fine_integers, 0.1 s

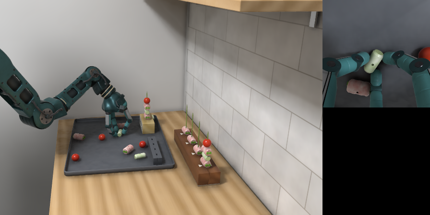R 489 274 22, 11 -3 -99, -95 30 -12, 25, tips 0 -21 153, 17 10 153, -18 11 153. Base. Camera 355 -980 587, 22 91 -35, 97 -24 1
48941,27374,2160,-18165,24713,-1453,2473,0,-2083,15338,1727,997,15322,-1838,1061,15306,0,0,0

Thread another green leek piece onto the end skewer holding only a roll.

48930,27369,2059,-18172,24717,-1448,881,0,-1897,15138,1542,856,15123,-1653,920,15107,0,-1,0
